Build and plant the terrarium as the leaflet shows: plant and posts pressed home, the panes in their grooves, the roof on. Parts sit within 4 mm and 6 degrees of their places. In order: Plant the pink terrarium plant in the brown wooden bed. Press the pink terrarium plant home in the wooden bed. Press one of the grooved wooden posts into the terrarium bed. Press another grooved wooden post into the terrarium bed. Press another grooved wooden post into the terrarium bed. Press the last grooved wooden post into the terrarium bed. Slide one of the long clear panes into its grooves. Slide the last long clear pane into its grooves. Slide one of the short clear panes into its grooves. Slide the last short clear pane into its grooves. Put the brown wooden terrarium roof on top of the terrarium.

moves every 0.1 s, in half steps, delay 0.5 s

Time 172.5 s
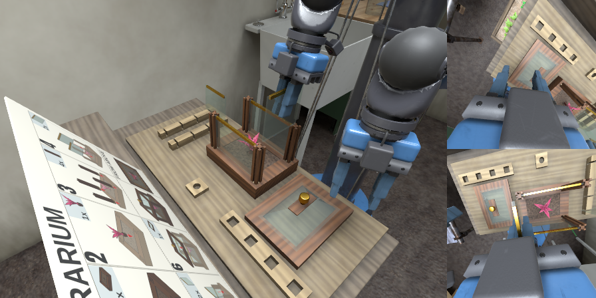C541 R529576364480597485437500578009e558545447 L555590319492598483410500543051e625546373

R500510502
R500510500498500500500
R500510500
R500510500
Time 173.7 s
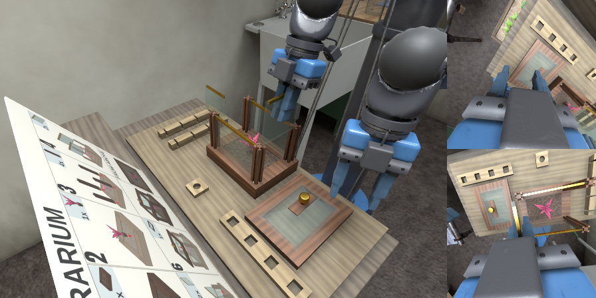C541 R529578364480597484438500578009e559545448 L555590319492598483410500543051e625546373

R498486502
R500486500
R500490500
hold
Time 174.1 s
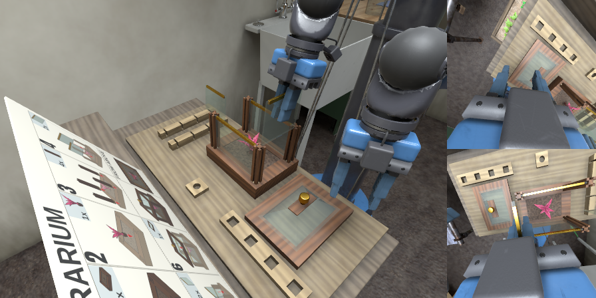C541 R529578364480597484438500578009e559545448 L555589319492598483410500543051e625546373

hold
hold
R502504500
R504508499
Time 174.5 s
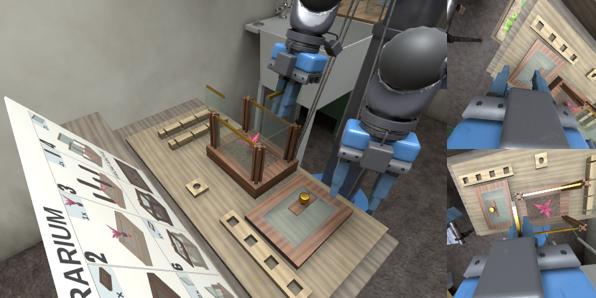C541 R529575365480597484438500578009e558545447 L555590319492598483410500543051e625546373

R502510502
R502510502
R500510500
R500510500
R500508500
R500508500
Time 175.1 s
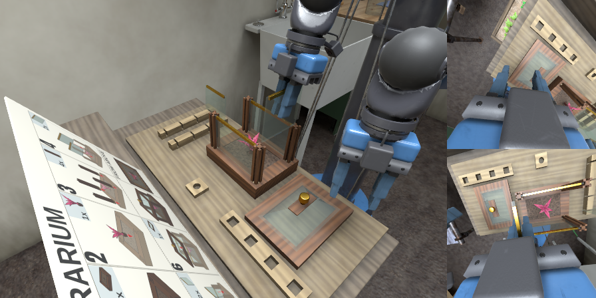C541 R529576365480597484438500578009e558545447 L555590319492598483410500543051e625546373

hold
hold
hold
R500512500
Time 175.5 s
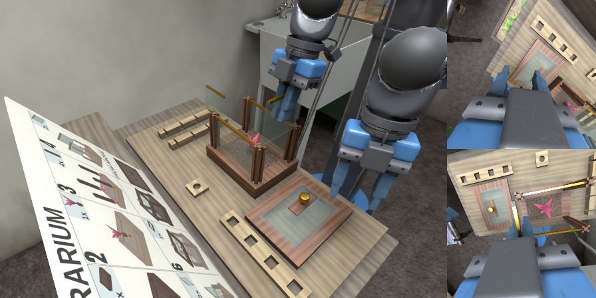C541 R529579365480597484438500578009e559545448 L555589319492598483410500543051e625546373

R500526500
R500540500
R502552500
R502556502500500500500
